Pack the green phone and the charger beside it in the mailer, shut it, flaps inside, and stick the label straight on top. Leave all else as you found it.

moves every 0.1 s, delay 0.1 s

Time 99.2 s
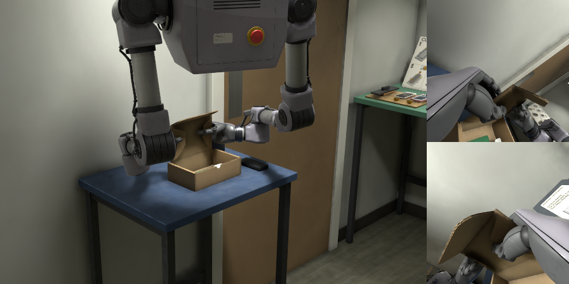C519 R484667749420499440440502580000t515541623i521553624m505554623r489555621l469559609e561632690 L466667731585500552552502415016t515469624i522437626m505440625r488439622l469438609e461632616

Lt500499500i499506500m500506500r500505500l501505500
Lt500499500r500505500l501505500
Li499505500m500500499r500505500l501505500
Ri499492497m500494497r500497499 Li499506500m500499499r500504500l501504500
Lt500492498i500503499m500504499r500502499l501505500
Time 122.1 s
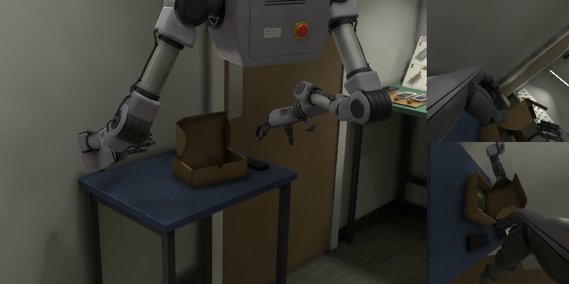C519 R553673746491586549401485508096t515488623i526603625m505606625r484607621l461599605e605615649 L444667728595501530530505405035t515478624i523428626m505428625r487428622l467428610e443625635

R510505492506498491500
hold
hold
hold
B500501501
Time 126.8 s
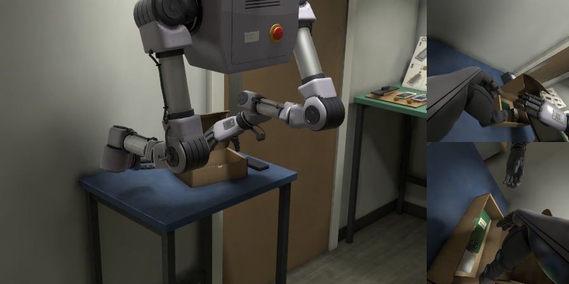C519 R504680736485582555403498476096t515488623i526603625m505606625r484607621l461599605e574621651 L457669702587517546549478416035t515478624i523428626m505428625r487428622l467428610e481632603

R497518506 L509525529514494509500
R497518506 L508525527514494509500
R498518506 L509525527514495509500
R498514505 L509521523511496508500
R499512504 L508517518508497506500
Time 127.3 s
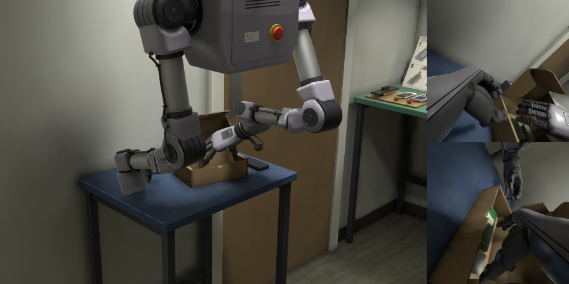C519 R503689739485582555403498476096t515488623i526603625m505606625r484607621l461599605e574624657 L462681716580516557557506418035t515478624i523428626m505428625r487428622l467428610e478634616

R499510502 L509511511504498503500
R499507502 L509506507
R499504500 L506503503
R497502498
R496501497 Lt500501500
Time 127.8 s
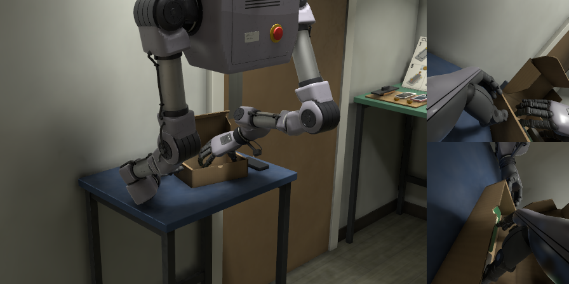C519 R503694741485582555403499476096t514487623i526603625m505606625r484607621l461599605e573625659 L466688724577515562560518422034t515478624i523428626m505428625r487428622l467428610e475634623

R496501497
R496501498 L501500500
R496501498t502503501
R497501498t503504501
hold
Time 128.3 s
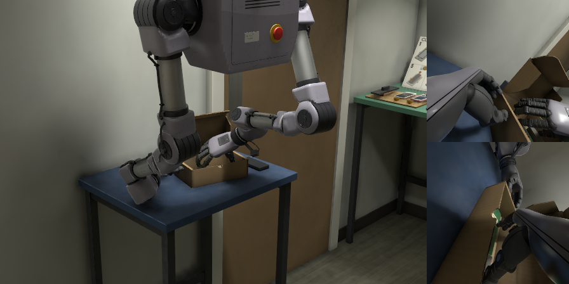C519 R500694740485582555403499476096t514485622i526603625m505606625r484607621l461599605e570625657 L466688724577515562559518422035t515478624i523428626m505428625r487428622l467428610e475634623

Rt503505502
hold
Rt504505502
Lt500502501
Rt504506502
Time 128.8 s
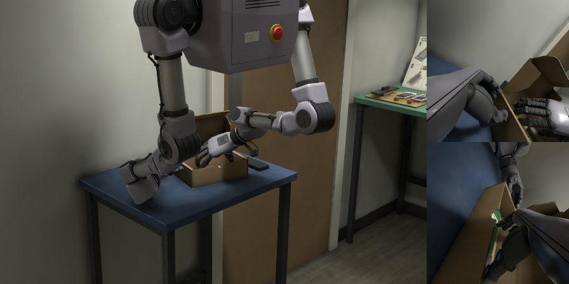C519 R500694740485582555403499476096t514486622i526603625m505606625r484607621l461599605e569625657 L466688724577515562559518422034t515478624i523428626m505428625r487428622l467428610e475634623

hold
Rt504506502
hold
Rt505506502
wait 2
R500497499t501510503i500498501m500497500r500496500l501496502
R501491498t501511502i500496500m500493500r501492500 L500500500t500503500
R503483494t500508501m500490500r501494500 L495497496
R505475490i500497500m500495500r501494500 L490493492499500499500
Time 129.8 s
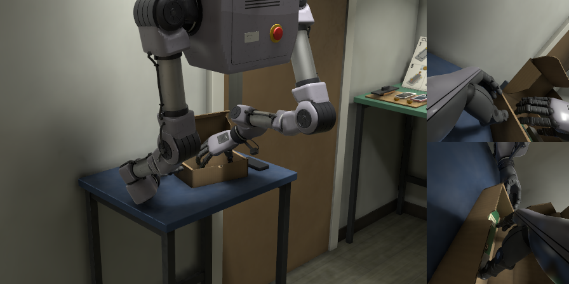C519 R500692739485582555403499475092t516494625i525601626m505603625r484603621l462595607e570625656 L466688724577515562559518421035t515478625i523428626m505428625r487428622l467428610e475634623

R506472488t499498500i500501500m500501500r500496500 L489489486496502497500t500499500
R508472488499501501500t500505501i500496501m500499500 L491485483492503496500
R515474493495505503500t500501500i500499500 L493483482490503495500
R522476497492510505500t500499500i500501500m500499500 L494482481490503494500
R525478499490513504500t500506500i500497500m500498500 L495483481491503494500
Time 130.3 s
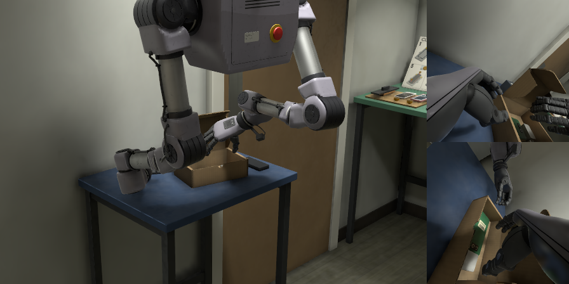C519 R505678734485584553402496479082t515500625i525596626m505597625r485596621l462595607e574619648 L461682716580517557557506418036t515479625i523428626m505428625r487428622l467428610e479634615

R524478498490515503500t500516501i499491501m500496500 L494482480490503494500
R523481499491515503500t500521501i499489501m500494500 L494482480490504493500
R523485500492515504500t500493499i500503499m500501500 L495483481490504493500
R523487502491515504500i501506499m500502500 L494483481490504494500
R523490503490514504500m500503500 L495483482491503494500
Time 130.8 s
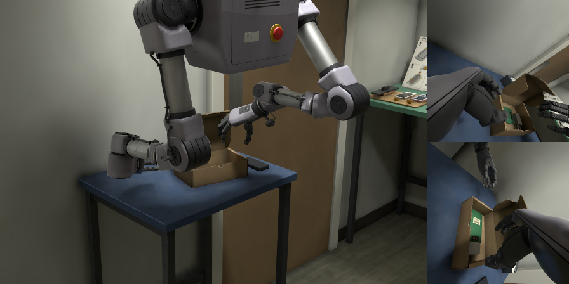C519 R519667733491591539401486509070t515508626i525592626m505594625r485596621l462595607e590612649 L458671704586518548551482416036t515479625i523428626m505428625r487428622l467428610e482632605

R520493506490513504500 L496489489494502496500
R518494509489513503500
R515494512489514501500
R512494515489514500500
R508494517489514499500
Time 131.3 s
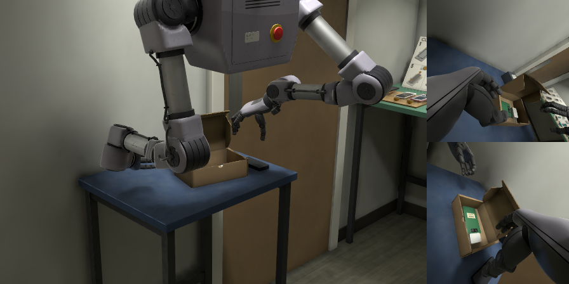C519 R528664736494597524407486533083t515498625i525595626m505596625r485596621l462595607e609603661 L457668700588517545548474416036t515479625i523428626m505428625r487428622l467428610e481632601

R505493521490515499500 L500500500
R500492525491516499500
R496491526491515499500
R491490528490514499500
R487488530488513500500
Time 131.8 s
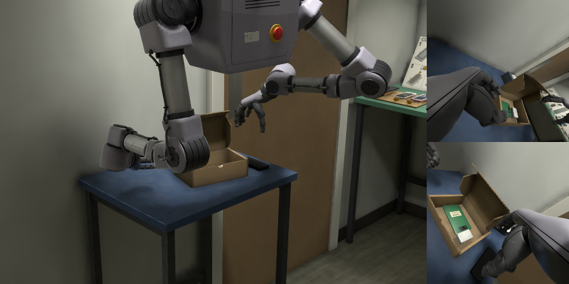C519 R530660748499600504421497561083t515498625i525596626m505596625r485596621l462595607e615603682 L457668700588517545548474416036t515479625i523428626m505428625r487428622l467428610e481632601

R483486529487512499500
R481485528486511498500
R478484524485510499500
R477484522485509499500
R477486518486509499500
